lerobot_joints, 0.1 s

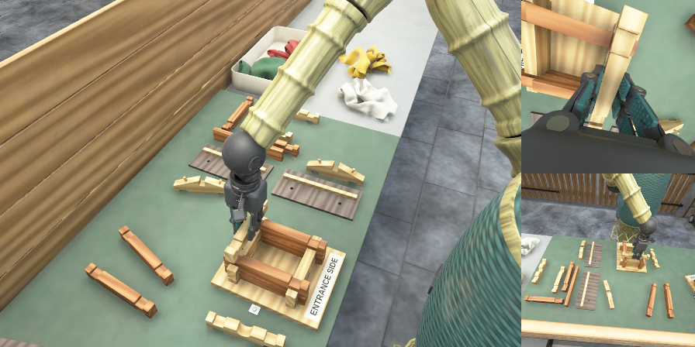R joints 134 10 45 115 -54 -47 -28, 601 55 139, 0 0 -100, 98 18 1, 23. Torso joints 613. Base. Camera 231 499 880, 42 -57 -70, -81 -59 -1
{"j1.pos": 133.8, "j2.pos": 10.0, "j3.pos": 44.8, "j4.pos": 115.2, "j5.pos": -54.1, "j6.pos": -47.2, "j7.pos": -28.0, "grip.pos": 21, "t1.pos": 612.6, "forward.pos": 0.0, "left.pos": 0.0, "turn_left.pos": 0.0}

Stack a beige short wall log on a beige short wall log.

{"j1.pos": 133.7, "j2.pos": 9.8, "j3.pos": 44.4, "j4.pos": 115.2, "j5.pos": -54.4, "j6.pos": -46.8, "j7.pos": -27.7, "grip.pos": 0, "t1.pos": 612.4, "forward.pos": 0.2, "left.pos": 0.0, "turn_left.pos": 0.0}
